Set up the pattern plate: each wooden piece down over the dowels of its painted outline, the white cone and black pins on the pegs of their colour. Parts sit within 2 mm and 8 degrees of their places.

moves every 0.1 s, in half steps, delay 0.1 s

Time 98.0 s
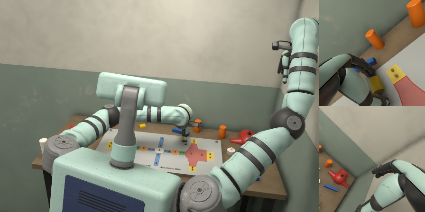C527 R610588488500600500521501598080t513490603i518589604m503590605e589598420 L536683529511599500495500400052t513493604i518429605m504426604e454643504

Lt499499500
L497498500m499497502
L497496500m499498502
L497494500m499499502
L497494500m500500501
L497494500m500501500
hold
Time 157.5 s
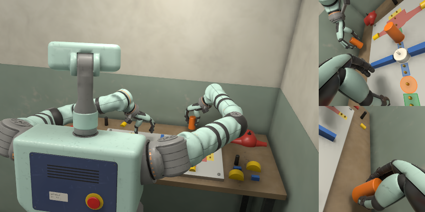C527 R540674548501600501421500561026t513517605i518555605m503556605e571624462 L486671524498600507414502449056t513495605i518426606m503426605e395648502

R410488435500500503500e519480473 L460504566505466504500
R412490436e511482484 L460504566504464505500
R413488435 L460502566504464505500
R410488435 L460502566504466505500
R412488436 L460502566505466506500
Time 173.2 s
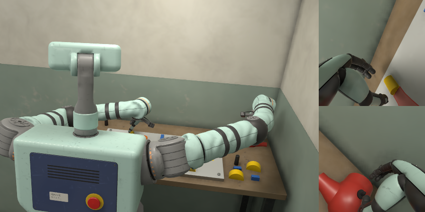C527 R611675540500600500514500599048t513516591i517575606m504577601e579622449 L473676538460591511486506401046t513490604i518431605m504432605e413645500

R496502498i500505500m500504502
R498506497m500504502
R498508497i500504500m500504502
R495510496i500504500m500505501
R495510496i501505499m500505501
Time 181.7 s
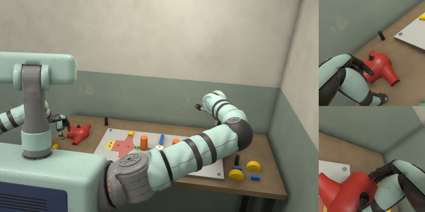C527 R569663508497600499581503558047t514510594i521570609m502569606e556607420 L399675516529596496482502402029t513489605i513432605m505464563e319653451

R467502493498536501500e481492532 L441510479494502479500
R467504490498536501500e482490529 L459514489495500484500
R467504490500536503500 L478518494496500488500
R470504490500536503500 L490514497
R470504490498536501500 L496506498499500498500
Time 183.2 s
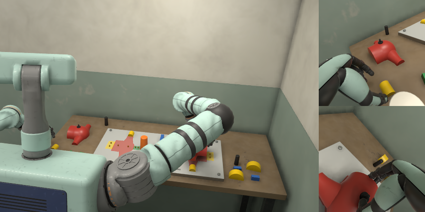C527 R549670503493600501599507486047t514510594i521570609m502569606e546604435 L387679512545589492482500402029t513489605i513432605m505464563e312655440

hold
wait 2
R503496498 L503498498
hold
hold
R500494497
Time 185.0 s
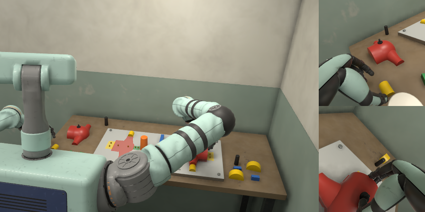C527 R550674502495600505599505487047t514510594i521570609m502569606e547605434 L388680512545589492482500402029t513489605i513432605m505464563e312655440

R500504497
R500504497
R499502498
hold
hold
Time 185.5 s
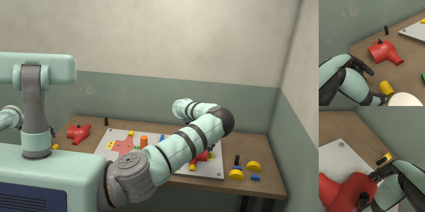C527 R550676502495600505599505487047t514510594i521570609m502569606e547606434 L388680512545589492482500402029t513489605i513432605m505464563e312655440

Rt500501500i500501500m500499500
Ri499498500m500515500
Ri498509498m501516500
Ri495514497m501516499
Ri495516496m500512498
R500498497i499504499m500506499
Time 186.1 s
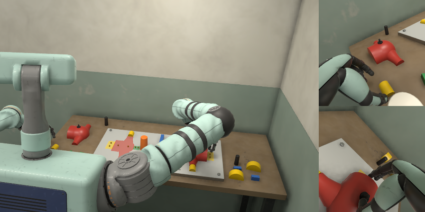C527 R550676502495600505599505487061t514510594i517581607m503586606e547606434 L388680511545589492482500402029t513489605i513432605m505464563e312655440

Ri502498501m500501500
Ri503498501
hold
Ri501500500
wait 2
R500490497 L506508498
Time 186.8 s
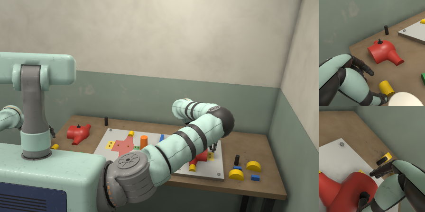C527 R550676502495600505599506487062t515510594i519580607m503589606e547606434 L388680511545589492482500402029t513489605i513432605m505464563e312655440

R499480496 L512518499
R499466496502500499500i500503499 L513522498
R500454497i500507498 L512520496
R499458498i499509497 L509516496
R499468498m500500499 L508512497
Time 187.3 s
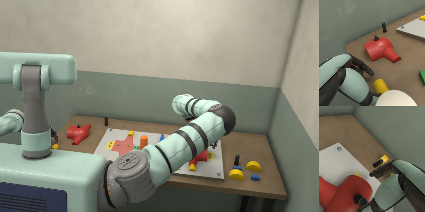C527 R550668502496600505599505487063t514510594i519583606m503589606e548603433 L391685511545589492482500402029t513489605i513432605m505464563e314660440

L505508496
R500494497 L503504498
hold
hold
Lt500497500i500503500
Lt500494500i500505500
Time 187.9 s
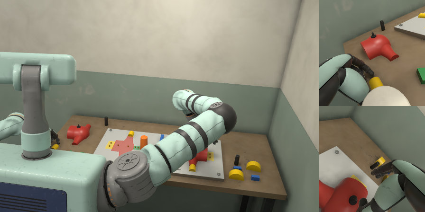C527 R550666502496600505599505487064t514510594i518585605m503589605e548602432 L392687511545589492482500402029t513490605i513432605m505464563e315661440

Li500505500
Li500505500
Lt499496500i499504500
Lt499496500i499504500
Lt499496500i500504500
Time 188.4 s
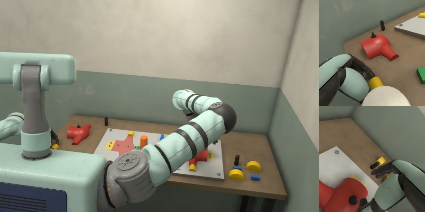C527 R550666502496600505599505487064t514510594i518586605m503589605e548602432 L392687511545589492482500402020t513484605i513439605m505464563e315661440

Lt499495500i500505500
Lt499495500i500505500
Lt499498500i500501500
Lt500494499i501505499m500500499
Lt500490497i501509497m500500497
Lt500488497i501511497
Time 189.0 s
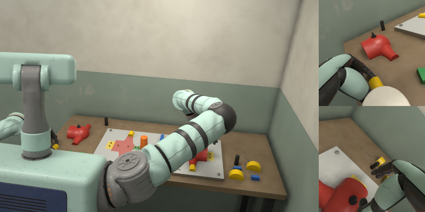C527 R550666502496600505599505487064t514510594i518586605m503589605e548602432 L392687511545589492482500402016t513481605i513442605m505464562e315661440

Lt500490498i501508498m500500497
Lt499494499i501504499m500500497
Lt499495499i501503499
Lm500500497
hold
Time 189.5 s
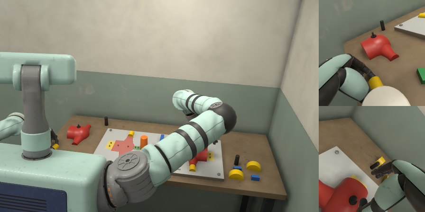C527 R550666502496600505599505487065t514510594i518586605m503589605e548602432 L392687511545589492482500402016t513481605i513442605m505463557e315661440

R499496498t500498502 Lt500496499
Rt499493508
Rt499485510
Rt499483507
Rt499487502
hold
Rt500497499
hold
R500498497t500502500i500498500m500497500 L499496498
R506498495500494500500t500508501i500493500m500491500 L499490498
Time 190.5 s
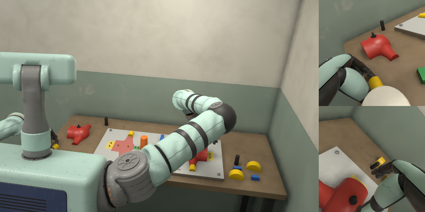C527 R550665502496600505599505487080t513490603i518587605m503589605e548602432 L392687511545589492482500402016t513481604i513442605m505463556e315661440

R513498490500488500500t500513501i500490500m500487500 L500480497
R521500484500482500500t500515501i500492499m500487500 L502466496
R528502481500476500500t500513500i500491499m500488500 L504452495
R535504476500470500500t500502500i500501500m500499500 L511434492e501474522
R539506473499466498500t500510500i500494500m500496500 L521422484
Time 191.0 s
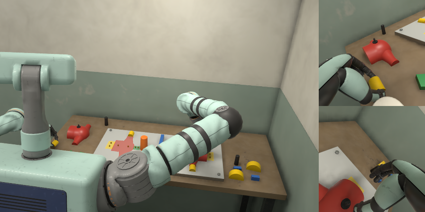C527 R555666499495600504600505503052t513507605i518573605m503572605e553603424 L392679511545589492482500402016t513481604i513442605m505463556e314655443

R542506473499464498500t500503500i500497500 L539422468t500495499i500505499
R542506473500464500500t500504500i500496500m500495500 L553426455t500494499i500506499
R539504473502464499500t500501500m500499500 L565438446499498498500t500493499i501507499m500499499
R539504473500464497500t500512498i500492499m500497499 L574454442t500492499i501508499m500499498
R542504473500464497500t500501500i500498500m500498500 L582468443t501491498i502509498
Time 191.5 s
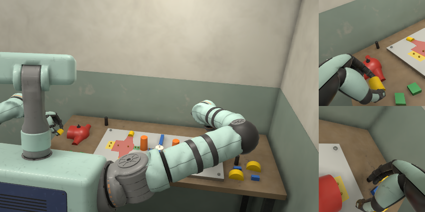C527 R567669492496600502593503538044t513512605i518569605m503569605e560605408 L406660500545589492483500401016t513481604i513442605m505463555e319645454

R541506474500464500500t500504500i500497500m500497500 L589478445500500500500t501490498i502511498m500500498e567496562
R539506473500464500500t500495501i500501501m500499501 L593484454500498500500e582500566
R541504471500462497500 L598490464e596500563
R539504473500462497500i500501500 L602496475i501510497
R539504473502464499500 L603500490
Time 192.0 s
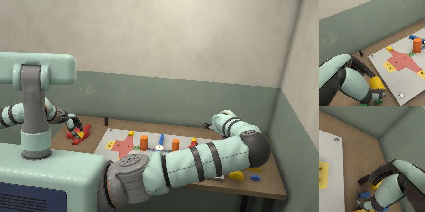C527 R579671485497600500573502568040t513513605i518566606m503567605e562604396 L433656488544589493484500401015t513480604i513443606m505463553e342644471

R539504473500464500500 L602508498499498498500
R539504473499464498500 L600518502
R539504473500464497500 L591538504
R538504474502462499500 L577554502502498499500
R537504472502462499500 L550560500
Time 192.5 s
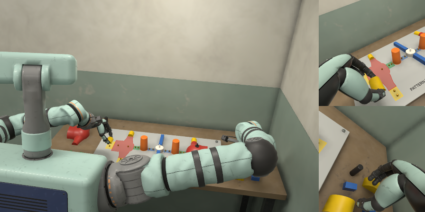C527 R591674478498600499546502589041t513513605i518567605m503567606e562604389 L461663488544589493485499401015t513481604i513443605m505463553e369648476

R535506473500464497500 L523558497
R527508479500468497500 L506546498
R519510486502474499500 L500530500t501491498i501508498
R511510492502482499500 L497514500t501495499i500505499
R506508495502490499500 Lt501496499i500504499m500500501
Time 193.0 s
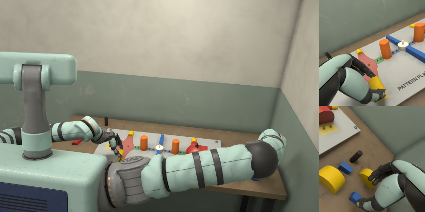C527 R599677472499600500518500598041t513513605i518567605m503567606e563606390 L466676488544589493486500401015t513481604i513443605m505463553e371656474

R500504497 Lm500500502
R498498497
Lm500500502
hold
hold
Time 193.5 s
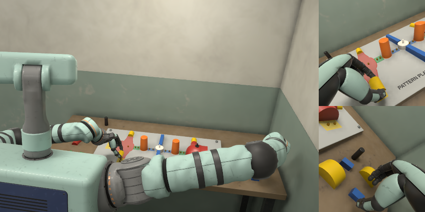C527 R600678472499600500515500599041t513513605i518567605m503567606e563607391 L466676488545589493486500401016t514481604i513442605m505463556e371656473

hold
R496496498
R494496499 L497496500
R494496499
hold
L496498498
hold
L498502497502500499500
